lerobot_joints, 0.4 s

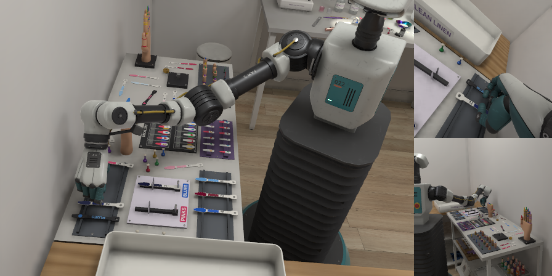R joints 64 31 52 46 -85 -46, 652 -448 44, -1 1 -100, 86 51 0, 4, tips 17 33 107, 18 61 108, 6 43 74, -10 40 66, -21 39 59. Torso joints 214. Base. Camera 1179 78 854, -71 -33 -63, -49 86 11
{"j1.pos": 64.0, "j2.pos": 30.7, "j3.pos": 51.7, "j4.pos": 46.1, "j5.pos": -84.6, "j6.pos": -46.3, "grip.pos": 4, "thumb_x.pos": 17.2, "thumb_y.pos": 33.1, "thumb_z.pos": 106.6, "index_x.pos": 18.0, "index_y.pos": 61.0, "index_z.pos": 107.8, "middle_x.pos": 5.9, "middle_y.pos": 43.0, "middle_z.pos": 73.9, "ring_x.pos": -9.9, "ring_y.pos": 40.3, "ring_z.pos": 65.7, "little_x.pos": -21.2, "little_y.pos": 39.1, "little_z.pos": 59.5, "t1.pos": 213.8, "forward.pos": 0.0, "left.pos": 0.0, "turn_left.pos": 0.0}

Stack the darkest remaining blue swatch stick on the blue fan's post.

{"j1.pos": 63.8, "j2.pos": 30.5, "j3.pos": 50.9, "j4.pos": 45.8, "j5.pos": -83.4, "j6.pos": -47.0, "grip.pos": 4, "thumb_x.pos": 17.2, "thumb_y.pos": 32.6, "thumb_z.pos": 106.6, "index_x.pos": 18.1, "index_y.pos": 60.2, "index_z.pos": 107.6, "middle_x.pos": 5.8, "middle_y.pos": 43.3, "middle_z.pos": 73.8, "ring_x.pos": -10.0, "ring_y.pos": 40.3, "ring_z.pos": 65.5, "little_x.pos": -21.8, "little_y.pos": 39.8, "little_z.pos": 58.7, "t1.pos": 213.7, "forward.pos": 0.0, "left.pos": 0.1, "turn_left.pos": 0.0}
